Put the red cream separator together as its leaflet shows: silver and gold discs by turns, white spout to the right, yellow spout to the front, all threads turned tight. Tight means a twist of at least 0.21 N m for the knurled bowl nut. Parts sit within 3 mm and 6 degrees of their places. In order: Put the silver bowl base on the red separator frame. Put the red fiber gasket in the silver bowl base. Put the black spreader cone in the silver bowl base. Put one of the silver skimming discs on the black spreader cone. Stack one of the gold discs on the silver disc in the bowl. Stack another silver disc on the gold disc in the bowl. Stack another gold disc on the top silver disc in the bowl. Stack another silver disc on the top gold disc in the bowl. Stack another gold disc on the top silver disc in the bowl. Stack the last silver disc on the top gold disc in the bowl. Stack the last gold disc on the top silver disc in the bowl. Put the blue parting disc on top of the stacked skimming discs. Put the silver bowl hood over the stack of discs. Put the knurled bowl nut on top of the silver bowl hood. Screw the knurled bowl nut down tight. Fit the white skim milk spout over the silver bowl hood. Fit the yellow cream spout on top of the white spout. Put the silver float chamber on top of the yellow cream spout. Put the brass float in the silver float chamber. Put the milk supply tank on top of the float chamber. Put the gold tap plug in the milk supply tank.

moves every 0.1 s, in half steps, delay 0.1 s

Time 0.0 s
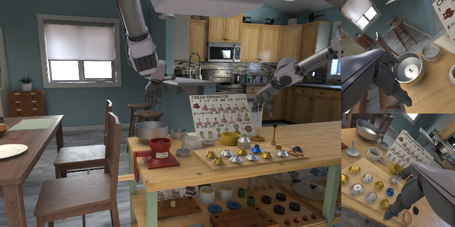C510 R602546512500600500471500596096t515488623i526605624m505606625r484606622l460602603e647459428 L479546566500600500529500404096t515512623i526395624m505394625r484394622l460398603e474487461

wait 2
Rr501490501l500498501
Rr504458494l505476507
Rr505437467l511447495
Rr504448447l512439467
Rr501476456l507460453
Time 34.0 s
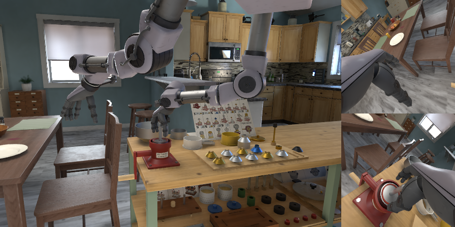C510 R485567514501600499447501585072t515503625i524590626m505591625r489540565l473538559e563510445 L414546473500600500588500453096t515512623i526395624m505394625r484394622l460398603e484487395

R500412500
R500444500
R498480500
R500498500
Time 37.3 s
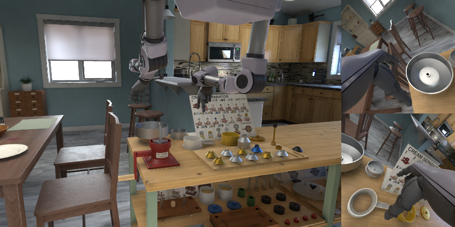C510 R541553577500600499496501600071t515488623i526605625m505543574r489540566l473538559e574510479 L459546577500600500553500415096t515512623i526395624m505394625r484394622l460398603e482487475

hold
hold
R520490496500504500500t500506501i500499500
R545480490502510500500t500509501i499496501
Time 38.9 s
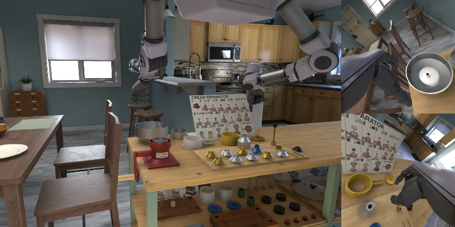C510 R611551563503600505551495586017t515525624i523570626m505543574r489540566l473538559e639487473 L459546577500600500553500415096t515512623i526395624m505394625r484394622l460398603e481487475

R614552478502528498500t500500499i500497499
R614558478502528498500t500505499i499493498m500500498r500501498l500500499
R610566478504528498500t500502500i500498500m500501500r500501500l500500501
R604568479504526498500i500498500m500500499l500500501
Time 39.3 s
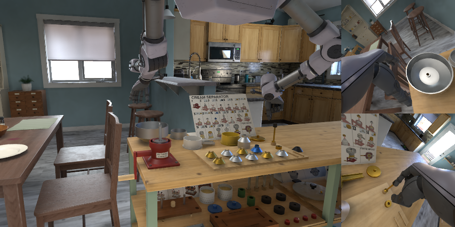C510 R634562559505600505567493574011t515528624i522564625m505543573r489540565l473538559e648477474 L459546577500600500553500415096t515512623i526395624m505394625r484394622l460398603e481487475

R602576479502524498500t501503499i500496499m500500498r500500498l500500498
R598580480502524498500t500499500i500499500m500500501r500499500l500499500
R592582480502522498500t500500501i500502500r500499501l500500501
R586586481502522498500t499498501i500503501m500500502l500500501
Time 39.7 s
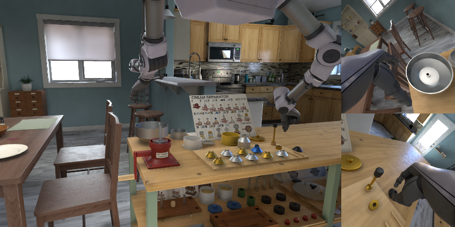C510 R655578554507600506579491561008t515530624i522562625m505544573r489540565l473537559e645481473 L459546577500600500553500415096t515512623i526395624m505394625r484394622l460398603e481487475

R563572488502516498500
R539554493502510498500
R518528496500504498500
R506512497500502498500
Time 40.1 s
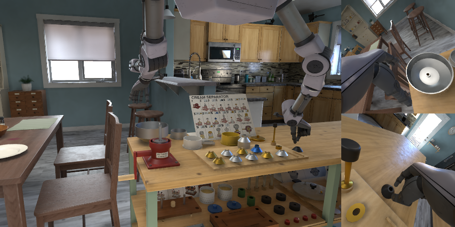C510 R667592552508600506584490553011t515528625i522564625m505544574r489540566l473538559e636490477 L459546577500600500553500415096t515512623i526395624m505394625r484394622l460398603e482487475

hold
hold
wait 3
R498498500
hold
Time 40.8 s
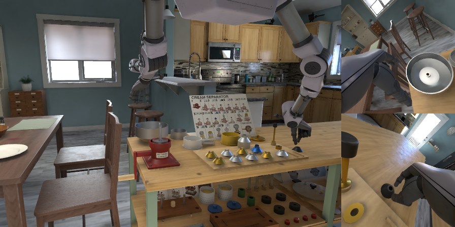C510 R668592552509599506584490553011t515528625i522564625m505544574r489540566l473538559e634491477 L459546577500600500553500415096t515512623i526395624m505394625r484394622l460398603e482487475

hold
hold
R502510502
R502520502
R500532500
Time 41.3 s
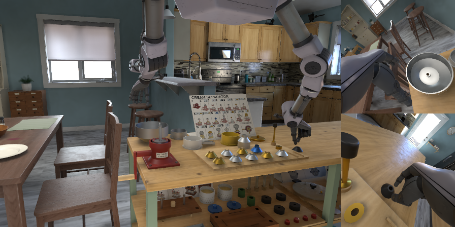C510 R668593552509599506584489553011t515528625i522564625m505544574r489540566l473538559e634491478 L459546577500600500553500415096t515512623i526395624m505394625r484394622l460398603e481487475

R500536498
R498536500
R498532500
R500520500
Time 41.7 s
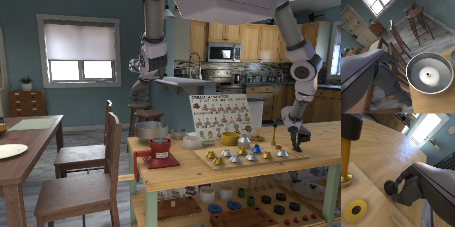C510 R668600552509599506584490553011t515528625i522564625m505544574r489540566l473538559e627496482 L459546577500600500553500415096t515512623i526395624m505394625r484394622l460398603e482487475

R500508500
Rt501499500
Rt500502500
Rt500505500
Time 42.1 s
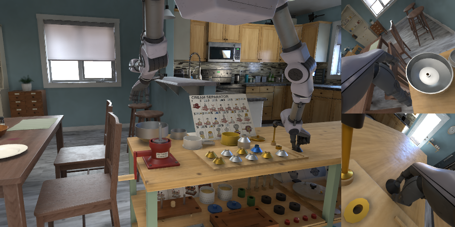C510 R668602552509599506584489553009t515529624i522563625m505544574r489540566l473538559e624497485 L459546577500600500553500415096t515512623i526395624m505394625r484394622l460398603e482487475

Rt500505500
Rt500505500
Rt500504500
Rt500504500
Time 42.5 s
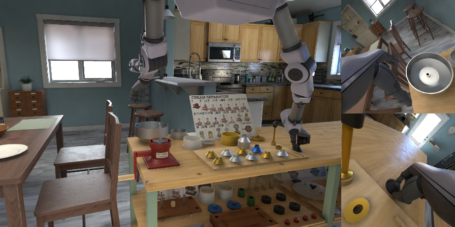C510 R668602552509599506584489552004t515534624i522563625m505544574r489540566l473538559e624497485 L459546577500600500553500415096t515512623i526395624m505394625r484394622l460398603e481487475

Rt500504500
Rt500504500
Rt500504500
Rt500504500
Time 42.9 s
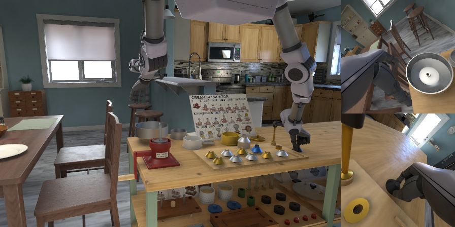C510 R668602552509599506584489552000t515539624i522563625m505544574r489540566l473538559e624497485 L459546577500600500553500415096t515512623i526395624m505394625r484394622l460398603e481487475

R500502498t501502499i500498500r500500499
Rt501504498i500495499m500500497r500500497l500500498
hold
Rt500505499i499494499m500500497r500500497l500500497
Rt500504499m500500497r500500497
Rm500500497r500500497l500500498
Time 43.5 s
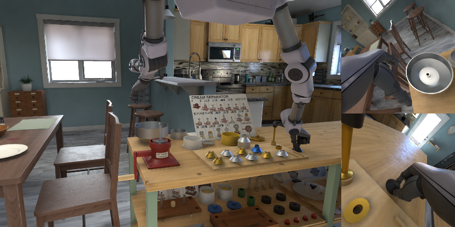C510 R668602552509599506584489553000t515541624i522562625m505544571r489540563l473538557e624497485 L459546577500600500553500415096t515512623i526395624m505394625r484394622l460398603e481487475

Rm500500497r500501498l500501498
R500498498m500500497r500501498
R500482498
R497464494
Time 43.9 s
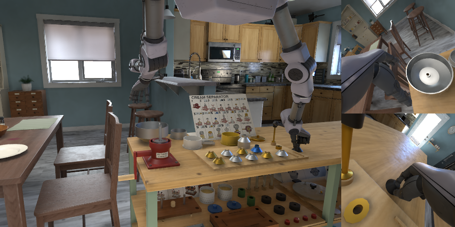C510 R668602552509599506584489552000t515541624i522562626m505544568r489541560l473538555e624497484 L459546577500600500553500415096t515512623i526395624m505394625r484394622l460398603e481487475

R482456472t501502499i500497498r500501500
R463460444m500500501
R443474414i500497499
R433484404r500500501
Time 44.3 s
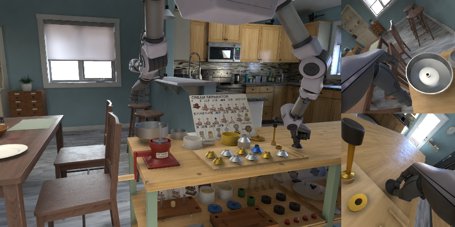C510 R664594547509599506584489553000t514541624i522561625m505544567r488541559l473539554e633492473 L459546577500600500553500415096t515512623i526395624m505394625r484394622l460398603e481487475

R436500407t501503499i500496499
R448516424i500495498r500499500
R470526455t501504499m500500499r500500499
R490526485t501502500i500497499
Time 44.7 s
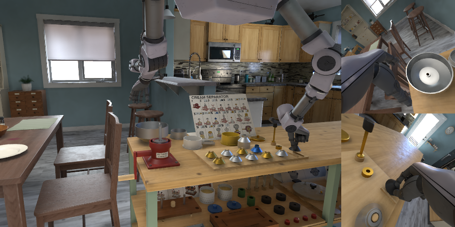C510 R652594529509599506584489552000t515541624i522561625m505544568r488541560l473539554e633489458 L459546577500600500553500415096t515512623i526395624m505394625r484394622l460398603e481487475

R500516500t500501500i500499500m500500499r500501500
Rt500499500i500501500m500500501r500500501
R500502498m500500501
Rt500498500i500501500
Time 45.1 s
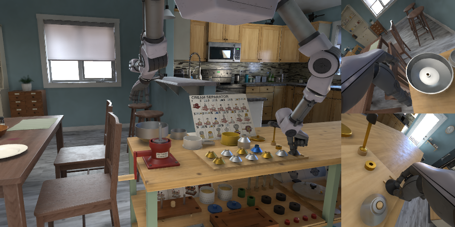C510 R650597527509599506584489552000t514541624i522562625m505544567r488542560l473539554e631491457 L459546577500600500553500415096t515512623i526395624m505394625r484394622l460398603e482487475

Rt500498500i500501500
Rt500496500i500503500
Rt500492500i500507500m500500502r500500502l500500502
Rt501490500i501508500m500500504r500499504l500499503
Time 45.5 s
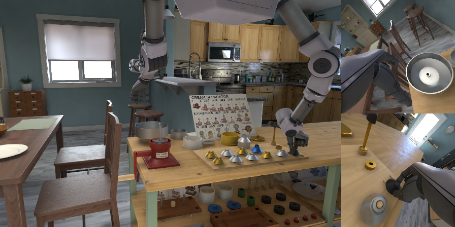C510 R650597527509599506584489553001t514538624i522564625m505544568r488541560l473539554e631491457 L459546577500600500553500415096t515512623i526395624m505394625r484394622l460398603e481487475

Rt501491501m500500505r500499504l500499504
Ri500504501m500500504r500499503
R502494502r500500502l500500502
R504488503m500500502
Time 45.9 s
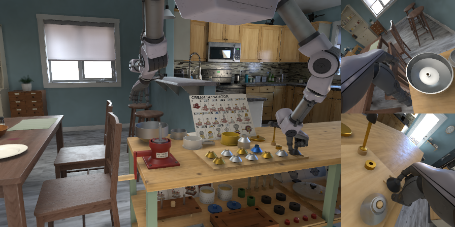C510 R650597527509599506584490553015t515528624i523572626m505544573r489540565l473538558e631491457 L459546577500600500553500415096t515512623i526395624m505394625r484394622l460398603e481487475

R506482503i500499500m500500501r500500501l500500501
R504480503i500497500
R502474502i500496500
R500472502i500496500
